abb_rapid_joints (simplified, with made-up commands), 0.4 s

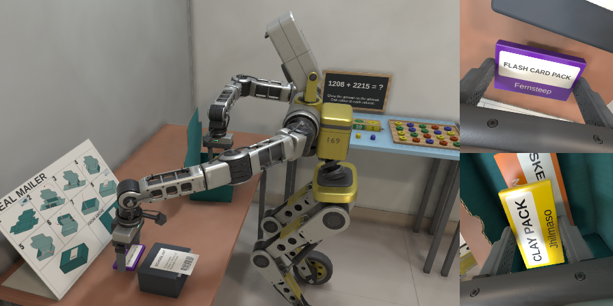R joints 97 -5 -94 86 -82 86 -2, 358 112 847, -1 0 -100, 100 5 -1, 51. L joints 98 64 -113 34 108 -78 -25, 461 650 824, 13 1 -99, -12 99 0, 94. Torso joints 285. Base. Camera -21 1339 1565, 23 -85 -47, -96 -26 0
T_ROB_R: MoveAbsJ [97.3,-5.3,-94.1,85.7,-81.9,85.9,-2.2], v10, fine, tool0;
T_ROB_R: g_MoveTo 50.7;
T_ROB_L: MoveAbsJ [98.5,63.7,-112.9,33.7,108.3,-77.7,-25.2], v10, fine, tool0;
T_ROB_L: g_MoveTo 93.8;
Set_torso [284.6];
Set_base [0.0,0.0,0.0];

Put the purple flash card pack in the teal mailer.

T_ROB_R: MoveAbsJ [92.6,-10.9,-97.6,78.0,-85.5,82.6,-11.2], v150, fine, tool0;
T_ROB_R: g_MoveTo 48.0;
T_ROB_L: MoveAbsJ [98.4,63.7,-112.9,33.6,108.4,-77.7,-25.3], v10, fine, tool0;
T_ROB_L: g_MoveTo 88.0;
Set_base [-0.1,0.0,0.0];
